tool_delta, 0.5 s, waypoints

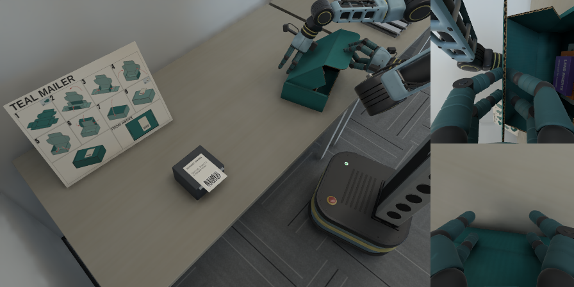R 278 793 952, -36 93 -5, 39 20 90, 75, tips 19 -45 131, 19 46 131, -19 46 131, -19 -46 131. L 455 669 870, -75 3 66, 3 100 -1, 0, tips 18 9 129, 19 -4 129, -19 -5 129, -19 8 130. Base. Camera 1619, -1 81 58, 100 1 0

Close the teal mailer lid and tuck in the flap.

R499501500500500500501t500500500i500500500m500501500r500499501 L500494500486500497507t500506501i500494501m500494501r500506500 B500500500
